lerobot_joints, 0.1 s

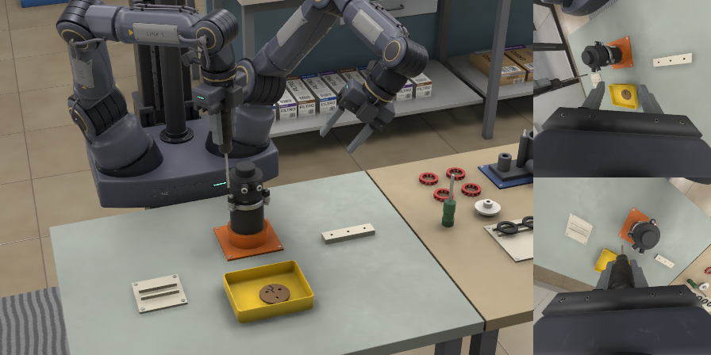R joints -23 37 25 64 -28 95 12, 466 10 312, 0 3 -100, -56 83 2, 29. L joints 16 29 10 65 6 99 -23, 487 250 270, -19 -53 -82, 27 78 -57, 61. Torso joints 531. Base. Camera 1968 -352 1146, -82 24 -52, 30 95 -2
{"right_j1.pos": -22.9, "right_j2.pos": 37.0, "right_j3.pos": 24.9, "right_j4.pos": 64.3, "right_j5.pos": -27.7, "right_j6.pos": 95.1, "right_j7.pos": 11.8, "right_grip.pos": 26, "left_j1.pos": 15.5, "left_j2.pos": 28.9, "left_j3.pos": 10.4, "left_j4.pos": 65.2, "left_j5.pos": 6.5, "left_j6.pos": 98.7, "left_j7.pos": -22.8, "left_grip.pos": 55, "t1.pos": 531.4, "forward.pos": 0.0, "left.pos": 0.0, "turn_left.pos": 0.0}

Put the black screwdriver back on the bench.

{"right_j1.pos": -19.4, "right_j2.pos": 37.1, "right_j3.pos": 25.0, "right_j4.pos": 63.0, "right_j5.pos": -23.1, "right_j6.pos": 92.6, "right_j7.pos": 14.2, "right_grip.pos": 17, "left_j1.pos": 12.4, "left_j2.pos": 28.9, "left_j3.pos": 5.0, "left_j4.pos": 65.1, "left_j5.pos": 8.8, "left_j6.pos": 99.2, "left_j7.pos": 1.9, "left_grip.pos": 55, "t1.pos": 531.4, "forward.pos": -0.1, "left.pos": 0.0, "turn_left.pos": 0.0}
